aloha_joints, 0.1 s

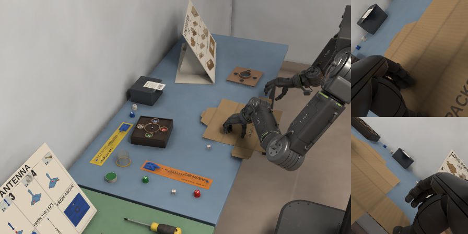R joints 3 68 -68 123 -54 -50 109, 354 -224 823, 46 9 -88, 87 17 47, 40, tips 12 13 104, 17 66 105, 3 66 105, -10 66 102, -23 68 92. L joints 26 31 -65 106 8 -64 51, 437 47 794, 0 0 -100, -95 33 0, 48, tips 11 -9 105, 18 -69 106, 3 -70 105, -10 -70 102, -23 -72 92. Torso joints 781. Base. Camera 101 1429 1920, 32 -74 -60, -92 -38 -3
[0.456, 0.534, -1.143, 1.848, 0.145, -1.109, 0.891, 0.60, 0.011, -0.009, 0.105, 0.018, -0.069, 0.106, 0.003, -0.070, 0.105, -0.010, -0.070, 0.102, -0.023, -0.072, 0.092, 0.052, 1.185, -1.195, 2.152, -0.951, -0.869, 1.902, 0.49, 0.012, 0.013, 0.104, 0.017, 0.066, 0.105, 0.003, 0.066, 0.105, -0.010, 0.066, 0.102, -0.023, 0.068, 0.092, 0.781, 0.000, 0.000, 0.000]

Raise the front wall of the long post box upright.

[0.437, 0.530, -1.150, 1.822, 0.104, -1.072, 0.906, 0.46, 0.013, -0.020, 0.103, 0.018, -0.064, 0.105, 0.003, -0.067, 0.104, -0.010, -0.070, 0.102, -0.023, -0.072, 0.092, 0.055, 1.185, -1.194, 2.154, -0.941, -0.869, 1.894, 0.49, 0.012, 0.013, 0.104, 0.017, 0.066, 0.105, 0.003, 0.066, 0.105, -0.010, 0.066, 0.102, -0.023, 0.068, 0.092, 0.780, 0.000, 0.000, 0.000]
